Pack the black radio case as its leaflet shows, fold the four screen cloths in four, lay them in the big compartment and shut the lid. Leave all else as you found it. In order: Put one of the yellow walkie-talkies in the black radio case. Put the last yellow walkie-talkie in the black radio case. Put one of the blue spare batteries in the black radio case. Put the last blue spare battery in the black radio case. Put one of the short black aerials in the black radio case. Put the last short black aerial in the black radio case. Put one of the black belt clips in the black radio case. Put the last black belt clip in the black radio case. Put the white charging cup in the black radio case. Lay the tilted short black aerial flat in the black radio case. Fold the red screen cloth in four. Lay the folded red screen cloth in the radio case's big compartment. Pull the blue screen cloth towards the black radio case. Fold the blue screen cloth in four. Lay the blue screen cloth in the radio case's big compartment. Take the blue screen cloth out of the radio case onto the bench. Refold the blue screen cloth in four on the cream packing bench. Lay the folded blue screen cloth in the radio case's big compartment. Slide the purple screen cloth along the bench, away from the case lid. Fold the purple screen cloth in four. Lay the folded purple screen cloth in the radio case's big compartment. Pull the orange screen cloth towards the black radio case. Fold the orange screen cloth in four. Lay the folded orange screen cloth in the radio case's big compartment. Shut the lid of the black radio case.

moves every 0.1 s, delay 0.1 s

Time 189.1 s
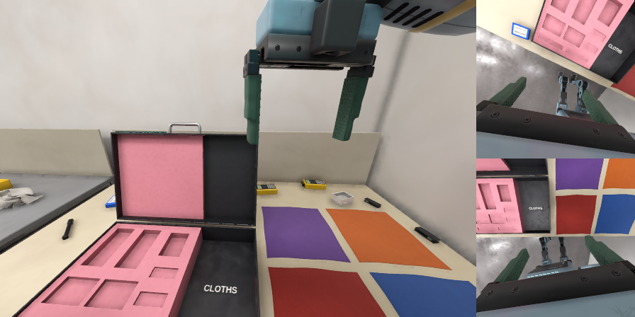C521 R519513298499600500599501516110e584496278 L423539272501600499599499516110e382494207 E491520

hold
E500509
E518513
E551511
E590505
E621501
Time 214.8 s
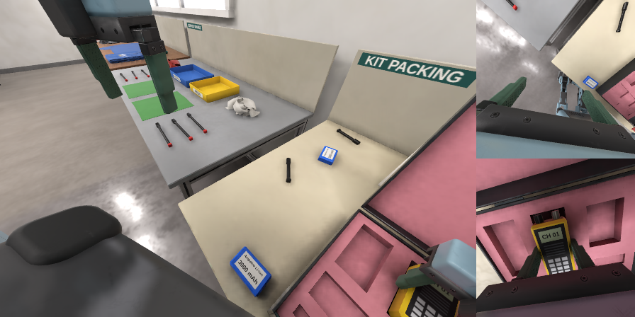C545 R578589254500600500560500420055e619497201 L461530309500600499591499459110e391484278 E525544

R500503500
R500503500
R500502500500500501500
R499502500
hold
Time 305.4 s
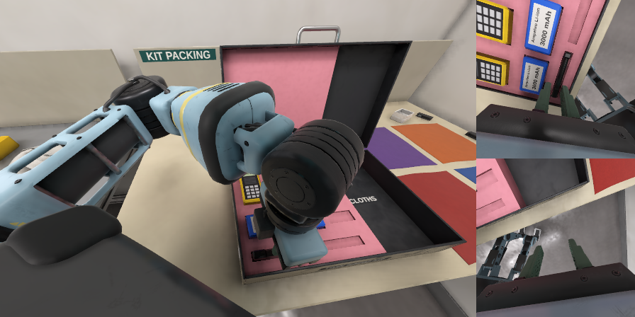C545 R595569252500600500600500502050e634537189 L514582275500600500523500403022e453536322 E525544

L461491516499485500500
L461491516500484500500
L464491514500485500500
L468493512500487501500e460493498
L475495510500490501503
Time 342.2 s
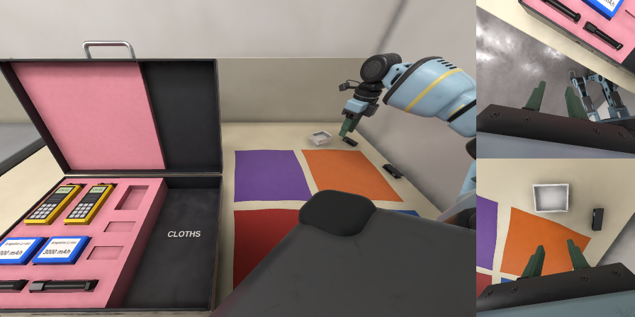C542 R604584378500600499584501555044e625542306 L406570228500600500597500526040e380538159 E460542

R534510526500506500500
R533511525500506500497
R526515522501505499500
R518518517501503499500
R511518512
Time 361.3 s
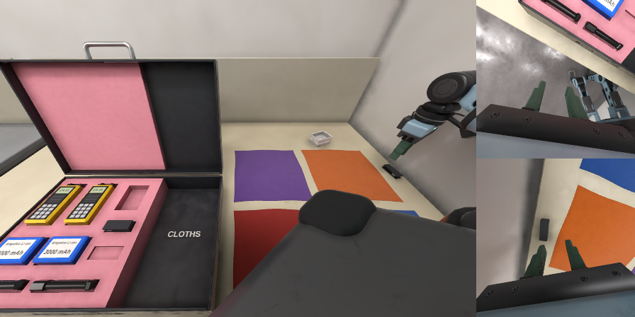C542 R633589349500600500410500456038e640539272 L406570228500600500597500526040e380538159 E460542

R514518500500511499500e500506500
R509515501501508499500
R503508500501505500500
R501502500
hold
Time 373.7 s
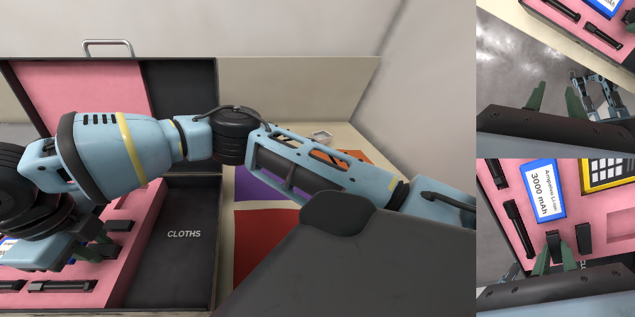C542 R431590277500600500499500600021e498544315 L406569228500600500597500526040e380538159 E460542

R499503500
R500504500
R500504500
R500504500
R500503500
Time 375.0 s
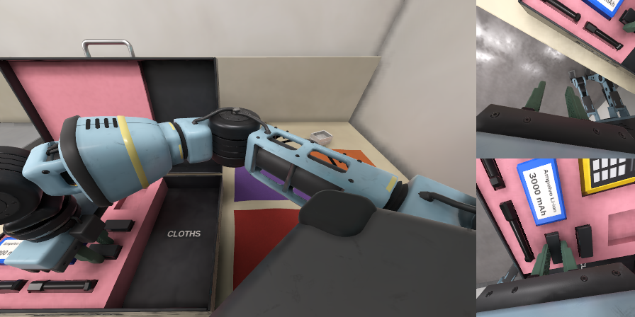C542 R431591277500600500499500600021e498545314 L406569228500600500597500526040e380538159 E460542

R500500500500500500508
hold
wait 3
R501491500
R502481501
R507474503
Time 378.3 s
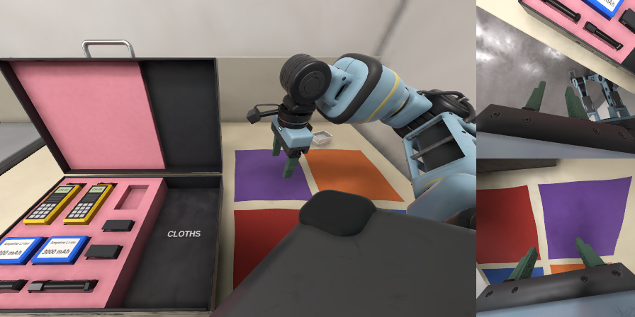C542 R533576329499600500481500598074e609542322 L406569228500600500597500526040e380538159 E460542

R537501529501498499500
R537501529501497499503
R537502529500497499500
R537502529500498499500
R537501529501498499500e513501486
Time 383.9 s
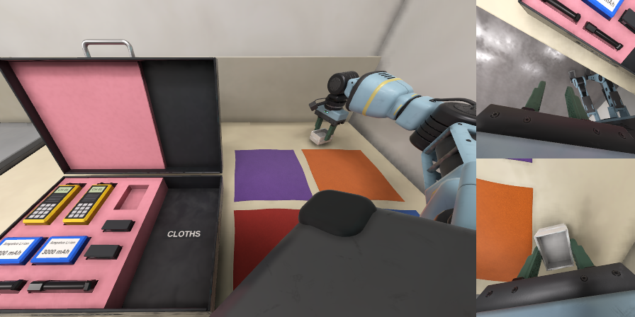C542 R590596394500600500463500593053e613545320 L406569228500600500597500526040e380538159 E460542

R489474482500507500500
R484481472500511500500
R482486465500513500500
R481488462499514501500
R479488462499514501500e515498485
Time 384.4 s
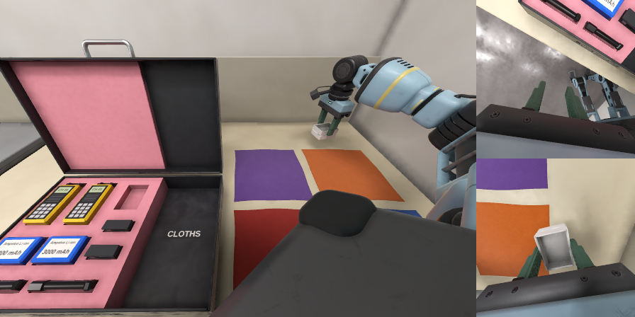C542 R583584381500600501480499598053e620542312 L406569228500600500597500526040e380538159 E460542

R479489462499514501500e512500487
R478489462499515501500e510501489
R476490463500515500500
R473493466500514500500
R469496469499513501500
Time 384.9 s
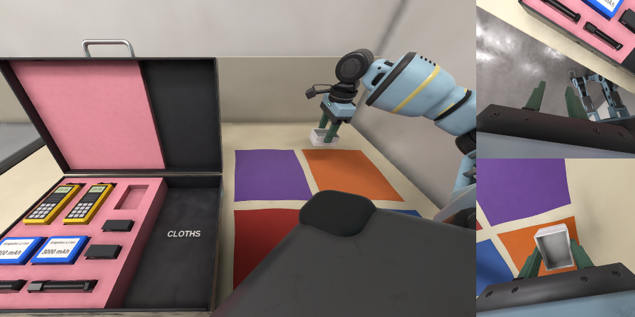C542 R571578361500600501507499600053e624542307 L406569228500600500597500526040e380538159 E460542

R466497472499513501500
R463498473499513501500
R463498473499513501500
R463499473499513501500
R464499474500513500500
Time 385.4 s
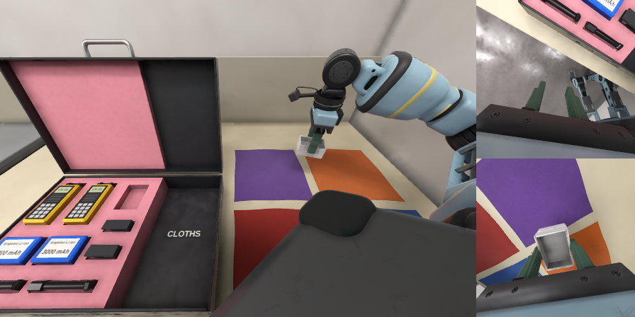C542 R553577345500600500531500595053e619542313 L406569228500600500597500526040e380538159 E460542

R464498473499513500500
R464498473499514501500
R464498474500514501500e475498521 Le499500500
R464498474500513501500e472497522
R464498474499513501500e469497522
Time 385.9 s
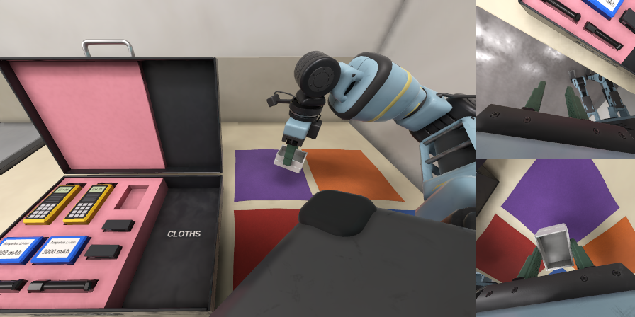C542 R533576331500600500554500584053e606542325 L406570228500600500597500526040e380539159 E460542

R464499474499513501500
R463498475499513500500
R461499478499513500500
R460500481500514501500
R459500484500514501500e455495514
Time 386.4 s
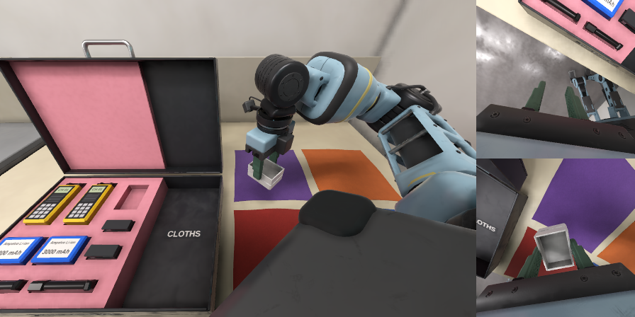C542 R513575318500600500573500569053e583541336 L406569228500600500597500526040e380538159 E460542

R458500485499514501500e454495511
R457501485499514500500e451494508
R458501485500514500500
R458500486500514501500
R458500486500513501500
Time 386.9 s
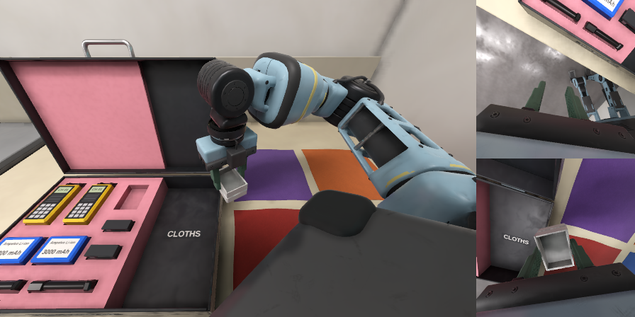C542 R490576310500600500588500547053e557538340 L406569228500600500597500526040e380538159 E460542

R458501486500513501500
R458501486500514500500
R458501488499513500500
R458501491500512501500
R458501499500510501500
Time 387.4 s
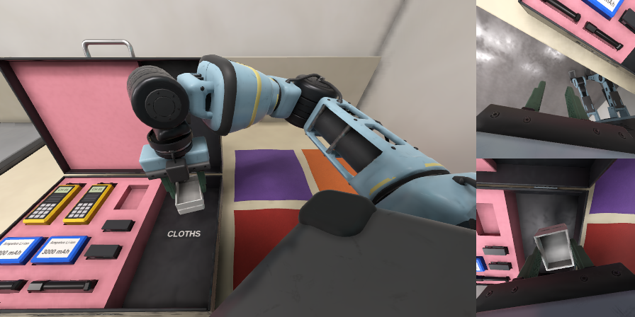C542 R467576303500600499597500523053e533537336 L406569228500600500597500526040e380538159 E460542

R458501506500508500500e468497488
R458502511500507500500e470497487
R458503513500506501500e471497486
R458503514500505501500
R459503514501505501500
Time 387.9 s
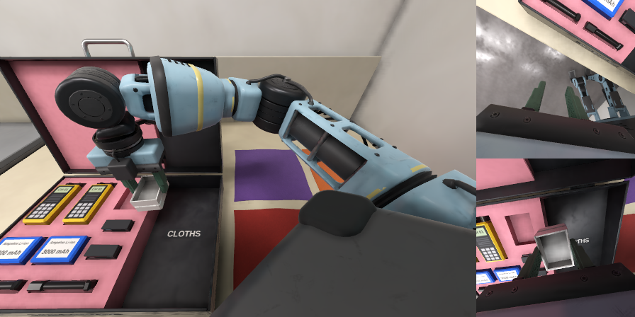C542 R444577306500600499600500509053e516536328 L406569228500600500597500526040e380538159 E460542

R464505512501505500500
R472508510500504500500
R482509507500502501500
R490509505501501501500
R496506502
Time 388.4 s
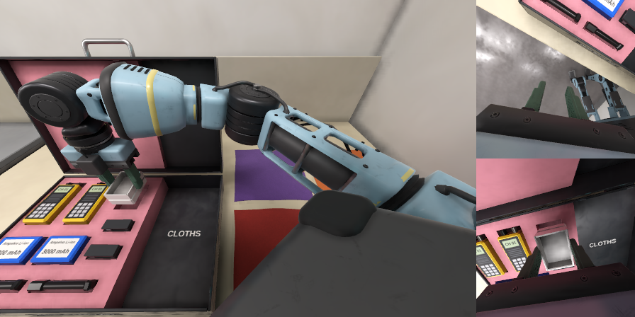C542 R429580311500600500600500502053e505537321 L406569228500600500597500526040e380538159 E460542

R499502501
hold
hold
R500500500
R499503499
R499505499
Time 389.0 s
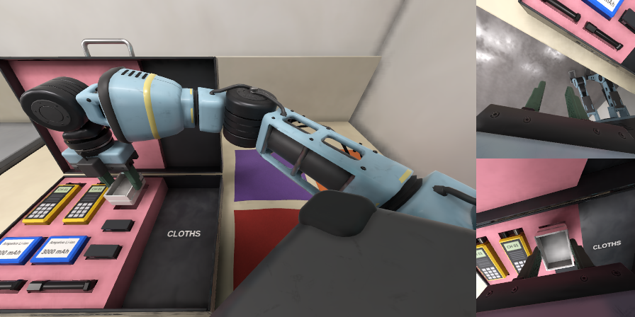C542 R428582312499600500600501501053e505538321 L406569228500600500597500526040e380538159 E460542

R500505499500500499500
R500504499
R500505499
R500505500
R500505501
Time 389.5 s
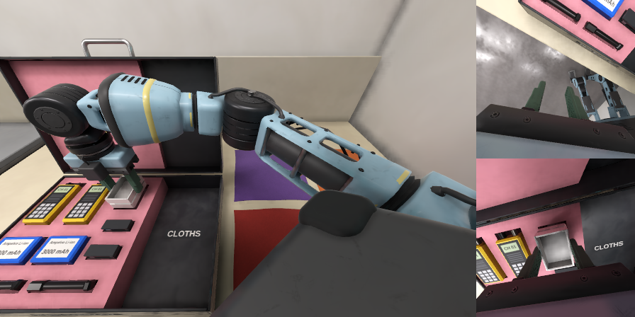C542 R428585311500600500600500501053e504539320 L406569228500600500597500526040e380538159 E460542

R500505500
R501505500
R500505500
R500505500
R500505499
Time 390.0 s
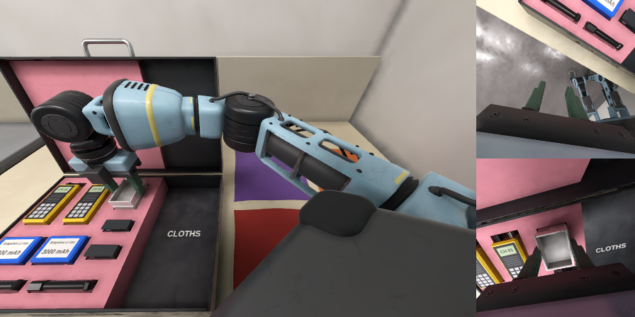C542 R428588311500600500600500501053e504541321 L406569228500600500597500526040e380538159 E460542

R500505500
R500505500
R500505500
R500505500
R500507500
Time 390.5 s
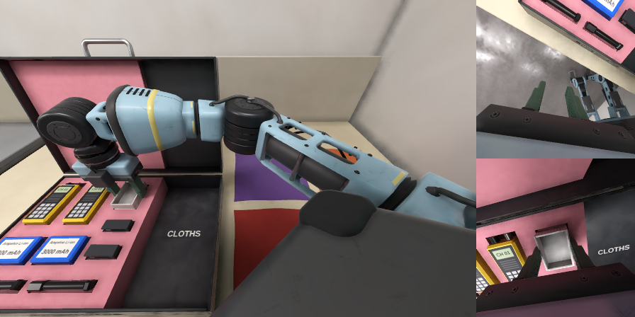C542 R428590311500600500600500501053e504542321 L406569228500600500597500526040e380538159 E460542

R500500500500500500500
hold
hold
hold
hold
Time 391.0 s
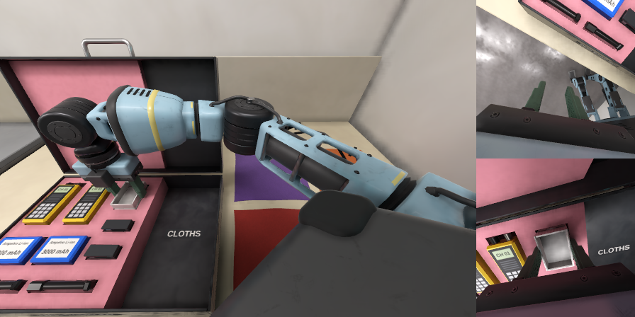C542 R428590311500600500600500501053e505543321 L406569228500600500597500526040e380538159 E460542

hold
R500500500500500500511
hold
hold
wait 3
R500490500 L502500501500501500500
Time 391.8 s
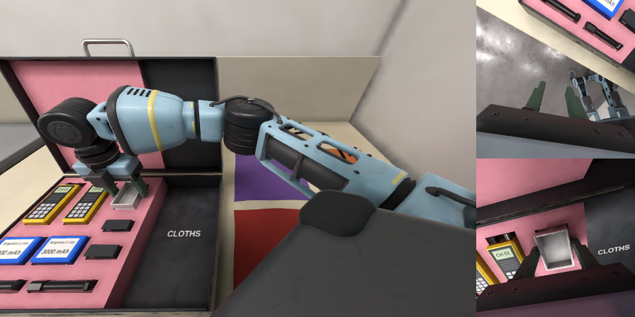C542 R428590311500600500600500501064e505543321 L406569228500600500597500526040e380538159 E460542

R501480500500499500500 L504501502500503500500
R502475500500497500500 L507501504500505500500
R504475499500495500497 L509502505500506500500
R508482498500491500500 L510502506500507500500
R512491497500486500500 L510502505500507500500
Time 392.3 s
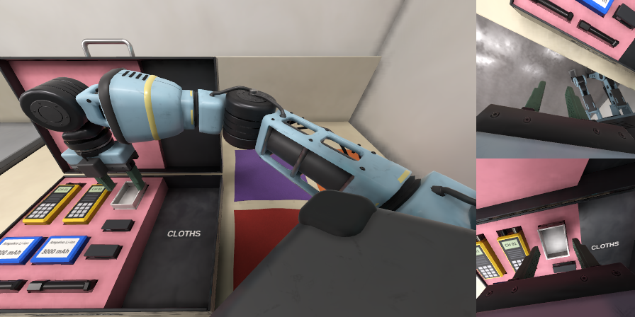C542 R429579311500600500600500507061e506537321 L410570229500600500598500518040e379538163 E460542

R514497496500484500500 L510502506500507500500
R514499495500484500500 L510502506500507500500
R514499496500483500500e514499509 L510502506500507500500
R515498496500483500496e512496508 L510502506500507500500
R515498496500483500500 L510502505500507500500
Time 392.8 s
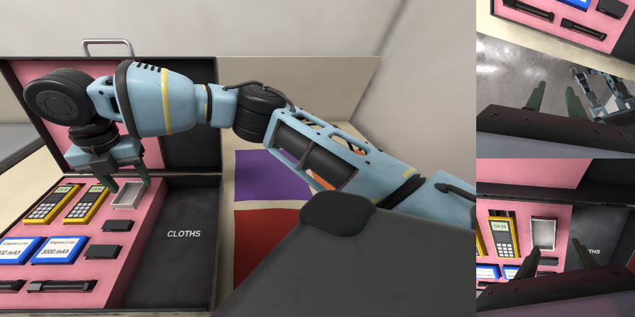C542 R437577309500600500593500537061e512537326 L415571232500600500600500505040e379538169 E460542

R514499495500484500497 L510502505500507500500
R514500495500484500500 L510502505500507500500
R514499496500483500500 L510502506500507500500
R515499496500483500500 L510502506500507500500
R515498496500484500497 L510502506500507500500
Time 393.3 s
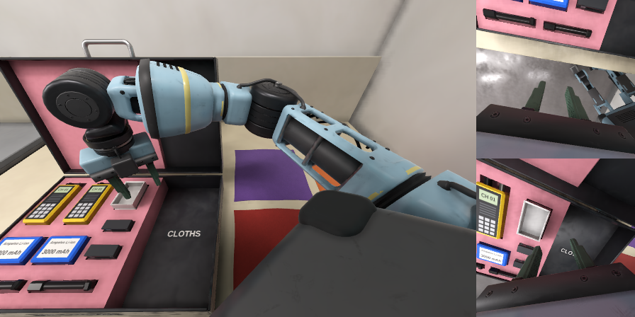C542 R445577306500600500577500564056e518538330 L420572235500600500600500492040e378539175 E460542

R514498496500484500500 L510502506500507500500
R514499496500483500500 L511502505500507500500
R514499495500483500500 L510502505500507500500
R515499495500484500497 L510502506500507500500
R514499495500483500500 L510503506500507500500
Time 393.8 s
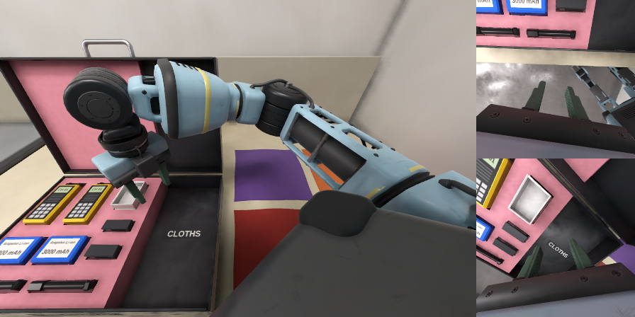C542 R453577304499600500553500585050e524539333 L426573238500600500598500478040e379539182 E460542

R514500495500483499500 L510502506500507500500
R515500494500484499500e509498504 L510502505500507500500e502496510
R515500494500484500500 L510502505500507500500e502493510
R515500493500483500500 L510502505500507500500e502494510
R514501493500483500497e509497503 L510502506500507500500
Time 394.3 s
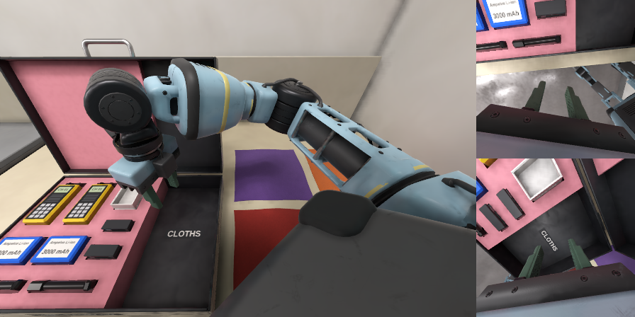C542 R461576301500600500524500597050e529539335 L431574241500600500594500466040e379537188 E460542

R514501493500484500500e510495503 L510502506500507500500
R514501493500484500496 L510502506500507500500
R515501494500483500500 L510502506500507500500
R515501494500483500500 L510502506500507500500
R515500493500484500500 L510502505500507500500
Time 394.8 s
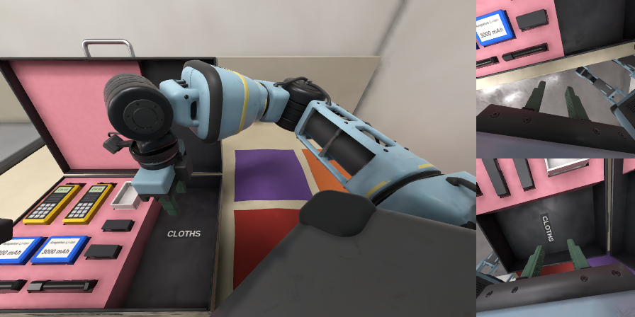C542 R469577297499600500492500600046e535539337 L437575245500600500588500453040e381537195 E460542

R514501493500484500500 L510502505500507500500
R514501493501483500497 L510502505500507500500
R515501493501483500500 L510502506500507500500
R515500493500483500500 L510502506500507500500
R514501493500484499500 L510502506500507500500
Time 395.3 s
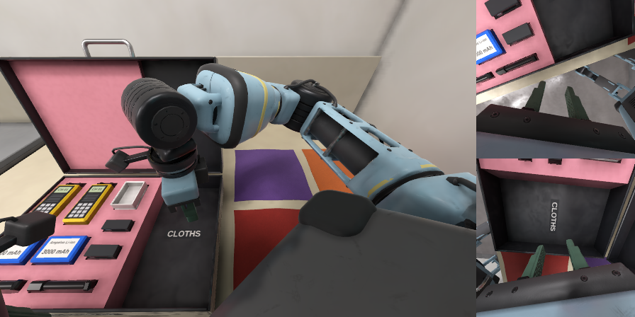C542 R477577294499600501461499592043e539540338 L442576248499600500581500442040e383538202 E460542

R514501493500484499500 L510502506500507500500
R514501493500484500500 L510502506500507499500
R514500494500485500497 L510502505500506499500
R512501495500486500500e507498501 L509502504500505500500
R509501496500489500500e507494501 L506502503500504500500
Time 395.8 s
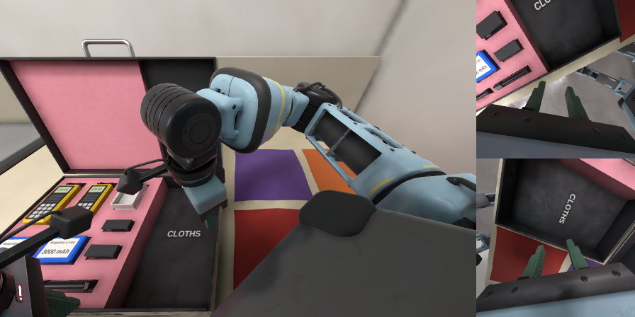C542 R484578290500600500436500577040e543541339 L448578251500600500574500432040e385538209 E460542

R506500497500492500500e506493501 L504501503500503500500
R503500498 L502500502500502500500
L501500500
R500500500
hold
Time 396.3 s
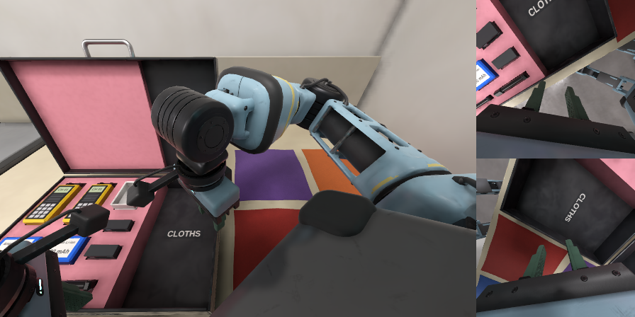C542 R487578289499600500429499570040e544539339 L449578251500600499571500429040e386539210 E460542

L499500500
L496500502500503500500e498497496
L493501504500507500497e497496494
L489501505500511500500e497499493
L486501506500513500500e496503492
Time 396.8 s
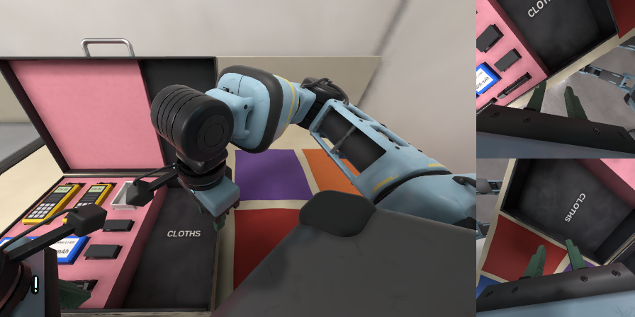C542 R487578289500600500429500571040e544539339 L447578253500600499564499423037e385537208 E460542

L484502507501514500500e496505491
L483502508501515501497
L482502508500515501500
L483503508500515500500
L483503508500515500500
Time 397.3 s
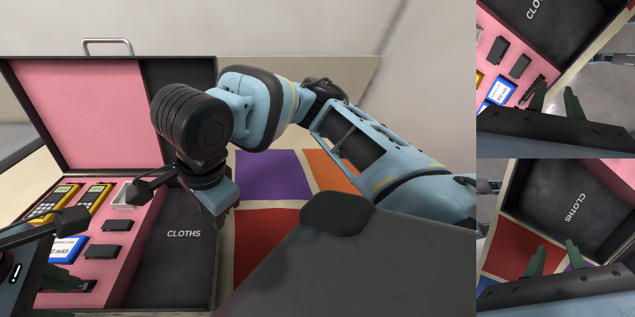C542 R487577289499600500429499571040e544539339 L438579257500600500540500408034e383540204 E460542

L482502508500515501496
L481505507500516501500
L480509508500516500497
L479512508500514500500
L479514508501512500500
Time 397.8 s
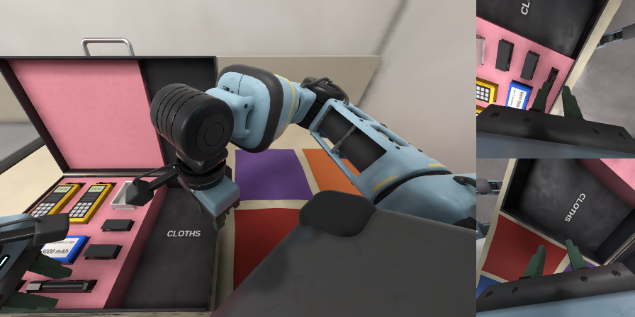C542 R487577289500600500429499571040e544539339 L427583261500600500512500401027e382544200 E460542

L482513506500510500500
L487510505500507501500
L494505503
L498501501
hold
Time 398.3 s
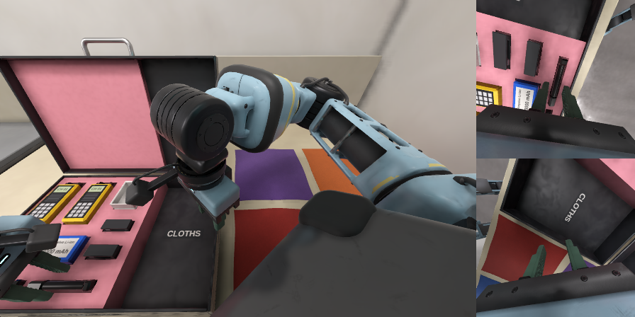C542 R487577289500600500429499571040e544539339 L421587263500600500502500400027e381547199 E460542

hold
L500500500
L500502499
L500504499500501499500
L500504499
L500504499500500500500
L500504500
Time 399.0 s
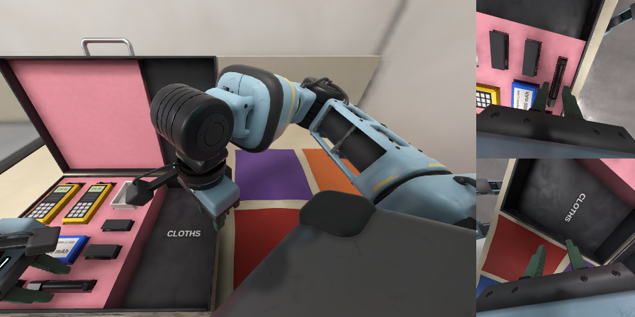C542 R487577289500600500429499571040e544539339 L421589263500600500501500400027e381548198 E460542

L500505500e500498499
L500505500
L500504500
L501504500
L500504500
